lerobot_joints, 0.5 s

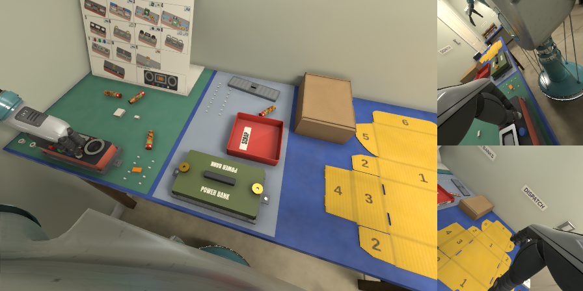R joints -8 74 76 126 94 -111 22, 314 -453 313, 0 0 -100, 100 0 0, 96, tips 15 -12 123, 21 106 124, 4 106 125. L joints 123 116 -115 115 114 -83 -79, 271 447 74, -1 2 -100, -22 98 2, 0, tips 15 -43 124, 16 -53 126, 6 -43 71. Torso joints 253. Base. Head 18 57. Camera 157 22 471, 52 17 -84, 31 -95 0
{"right_j1.pos": -7.8, "right_j2.pos": 74.4, "right_j3.pos": 75.6, "right_j4.pos": 125.6, "right_j5.pos": 94.3, "right_j6.pos": -111.4, "right_j7.pos": 22.1, "right_grip.pos": 100, "right_thumb_x.pos": 15.0, "right_thumb_y.pos": -12.0, "right_thumb_z.pos": 123.1, "right_index_x.pos": 21.2, "right_index_y.pos": 105.6, "right_index_z.pos": 124.3, "right_middle_x.pos": 4.0, "right_middle_y.pos": 106.3, "right_middle_z.pos": 125.3, "left_j1.pos": 123.1, "left_j2.pos": 116.3, "left_j3.pos": -115.0, "left_j4.pos": 114.7, "left_j5.pos": 114.1, "left_j6.pos": -82.9, "left_j7.pos": -79.0, "left_grip.pos": 0, "left_thumb_x.pos": 14.6, "left_thumb_y.pos": -42.6, "left_thumb_z.pos": 124.4, "left_index_x.pos": 16.3, "left_index_y.pos": -53.2, "left_index_z.pos": 125.8, "left_middle_x.pos": 6.2, "left_middle_y.pos": -43.2, "left_middle_z.pos": 71.5, "t1.pos": 252.6, "forward.pos": 0.0, "left.pos": 0.0, "turn_left.pos": 0.0, "pan.pos": 18.1, "tilt.pos": 57.0}

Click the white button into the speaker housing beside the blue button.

{"right_j1.pos": -7.8, "right_j2.pos": 74.4, "right_j3.pos": 75.6, "right_j4.pos": 125.6, "right_j5.pos": 94.3, "right_j6.pos": -111.4, "right_j7.pos": 22.2, "right_grip.pos": 100, "right_thumb_x.pos": 15.0, "right_thumb_y.pos": -12.0, "right_thumb_z.pos": 123.1, "right_index_x.pos": 21.2, "right_index_y.pos": 105.6, "right_index_z.pos": 124.3, "right_middle_x.pos": 4.0, "right_middle_y.pos": 106.3, "right_middle_z.pos": 125.3, "left_j1.pos": 122.9, "left_j2.pos": 116.2, "left_j3.pos": -115.9, "left_j4.pos": 114.4, "left_j5.pos": 113.8, "left_j6.pos": -82.0, "left_j7.pos": -79.6, "left_grip.pos": 0, "left_thumb_x.pos": 15.7, "left_thumb_y.pos": -50.4, "left_thumb_z.pos": 121.6, "left_index_x.pos": 17.4, "left_index_y.pos": -45.3, "left_index_z.pos": 122.9, "left_middle_x.pos": 6.2, "left_middle_y.pos": -43.9, "left_middle_z.pos": 67.5, "t1.pos": 252.6, "forward.pos": 0.0, "left.pos": 0.0, "turn_left.pos": 0.0, "pan.pos": 18.0, "tilt.pos": 57.0}
